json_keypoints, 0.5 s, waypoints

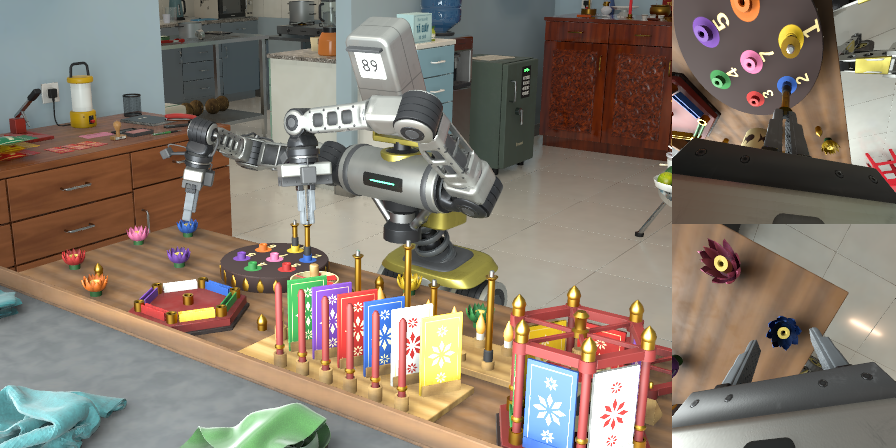R 326 -452 65, 14 -15 -98, -73 -68 0, 70. L 337 -22 133, 12 18 -98, -85 53 -1, 6. Base. Camera 1665 1308 680, -70 -66 -29, -68 73 -1
{"right": {"points": [309.1, -434.3, 182.6, 359.2, -421.5, 65.3, 293.5, -483.0, 65.1]}, "left": {"points": [323.2, -43.2, 250.0, 325.9, -15.2, 132.6, 348.3, -29.0, 132.8]}, "base": [0.0, 0.0, 0.000]}

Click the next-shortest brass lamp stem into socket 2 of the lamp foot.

{"right": {"points": [310.3, -434.9, 183.1, 360.2, -421.8, 65.7, 294.6, -483.4, 65.5]}, "left": {"points": [323.9, -42.7, 250.6, 321.5, -11.8, 133.2, 353.1, -31.6, 133.3]}}
